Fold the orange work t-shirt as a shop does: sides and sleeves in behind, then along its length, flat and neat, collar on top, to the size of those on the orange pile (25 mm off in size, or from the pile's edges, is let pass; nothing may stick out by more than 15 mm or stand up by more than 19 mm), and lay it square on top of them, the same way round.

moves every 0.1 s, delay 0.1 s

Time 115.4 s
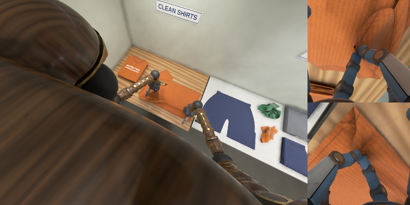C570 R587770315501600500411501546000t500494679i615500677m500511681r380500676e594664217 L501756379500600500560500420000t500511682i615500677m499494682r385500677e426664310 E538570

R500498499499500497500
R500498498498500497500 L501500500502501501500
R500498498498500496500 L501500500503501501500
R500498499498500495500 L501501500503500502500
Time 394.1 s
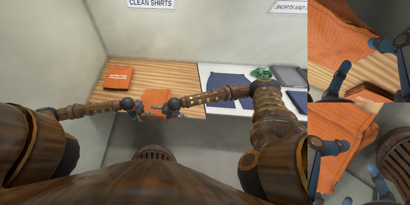C560 R530697338503597524469524408054t500463679i646500658m500537679r354500658e627597322 L468698343510595529469531410054t500537679i644500659m500463679r354500658e360624300 E505560

R504513503499500499500 L497516500504500499500
R503515503499501499500 L497518500504500498500
R503516503499501499500 L497519501504499498500
R502516503 L498519501504499499500
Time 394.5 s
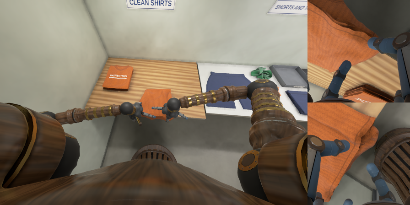C560 R532703340505597522468523408055t500463679i646500658m500537679r354500658e626599322 L466706344512593535470537412054t500537679i644500659m500463679r354500658e358626295 E505560

R502516503499500499500 L499519501504500499500
R502515502 L499518501504500498500
R501514502499500500500 L499517502504500498500
R501513502 L500516501504500499500
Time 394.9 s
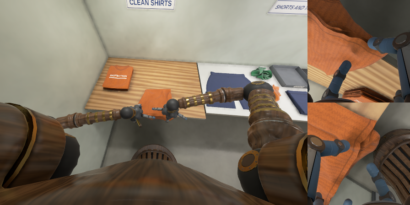C560 R532710342506598521469522408055t500463679i646500658m500537679r354500658e624602322 L465714345514590540471543414054t500537679i644500659m500463679r354500658e358629290 E505560

R501512502500500499500 L500514501
R501510502500500499500 L500511500502500499500
R501507501 L500509501502500499500
R501504500 L500505500
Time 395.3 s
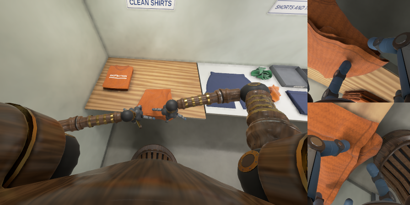C560 R532716343507598520469521407055t500463679i646500658m500537679r354500658e623604322 L465720347515589544472547416054t500537679i644500659m500463679r354500658e358631286 E505560

R500501499500500500500
hold
hold
R504497502 L501501501503500499500
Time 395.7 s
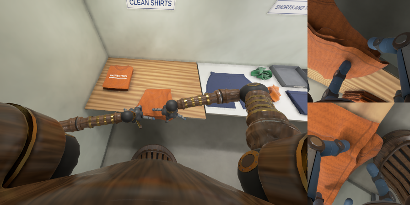C560 R532716343507598520469521407055t500463679i646500658m500537679r354500658e622605322 L465721347515588544472547416054t500537679i644500659m500463679r354500658e359632286 E505560

R507495504 L502502503505500498500e501503496
R506496502 L501501502504500499500
hold
hold
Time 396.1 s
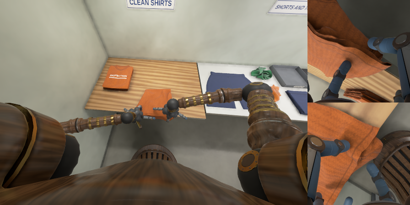C560 R534715344507598520469521407055t500463679i646500658m500537679r354500658e624603322 L466721348517586549473552419054t500537679i644500659m500463679r354500658e358633284 E505560

hold
R500500500t500505500m500495500 L501499500502500500500t500495500i502500498m500505500
R501500501501500500500 L501499500503500499500
R501500502t500505500m500495500 L501500500503500499500t500495500m500505500
R501500502501500500500t500505500m500495500 L501500501503500499500t500495500m500505500
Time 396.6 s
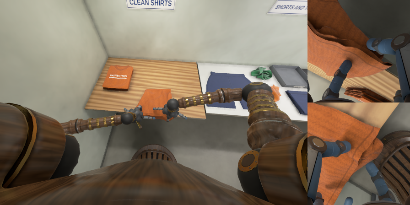C560 R535715345507598520469521407048t500467679i646500658m500534679r354500658e624603322 L466721348517584551473553420047t500533679i644500660m500466679r354500658e358633283 E505560

R501500501502500499500t500505500m500495500 L501498501500500500500t500495500m500505500
R501500501502500499500t500505500m500495500 L501496501497500501500t500495500m500505500
R501500501502500499500t500505500m500494500 L501495501496500501500t500495500m500505500
R501500501502500499500t500505500m500494500 L501494501496500502500t500495500m500505500
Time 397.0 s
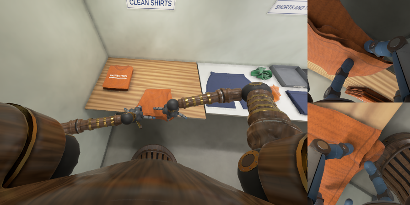C560 R535715346508597522469524408036t500473679i646500658m500528679r354500658e624603322 L466721349517584551473554420036t500527679i643500660m500472679r354500658e359633284 E505560

R501499501503500500500t500505500m500494500 L501494501494500502500t500495500m500506500
R501499501503500500500t500505500m500494500 L501495502493500502500t500495500m500506500
R501499501502500499500t500505500m500494500 L501495502493500503500t500495500m500506500
R501499501502500499500t500505500m500494499 L502495501493500503500t500495500m500506500
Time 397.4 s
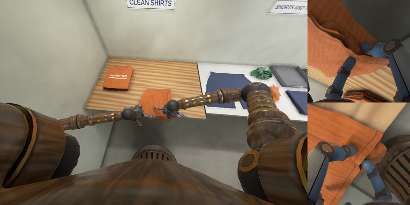C560 R535715347508596526469527409023t500479679i646500658m500522679r354500658e623604322 L466719350515589543472546416023t500521679i643500660m500478679r354500658e359631289 E505560

Rt500505500m500493499 L502496502493500502500t500495500m500506500
R501500501t500505500m500494500 L501496502493500502500t500495500m500506499
R502499501t500505500m500495500 L501496502493500502500t500495500m500507499
R502499501t500505500m500494500 L502496501494500502500t500495500m500506500
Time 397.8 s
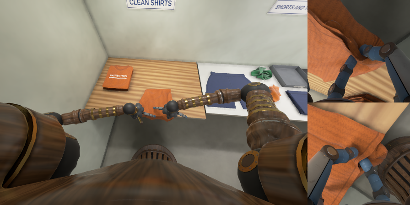C560 R535715348509596528470529409009t500486679i646500658m500514679r354500658e623604322 L467717350511594533470535411010t500515679i643500660m500485679r354500658e362630296 E505560

R501499502499500500500t500505500m500494500 L501497501495500502500t500495500m500506500
R501499502498500501500t500506499m500493500 L501497501496500502500t500494499m500507500
R501498502497500501500t500507499m500491500 L500498501497500501500t500493499m500509500
R501498501497500501500t500508500 L501498501497500501500
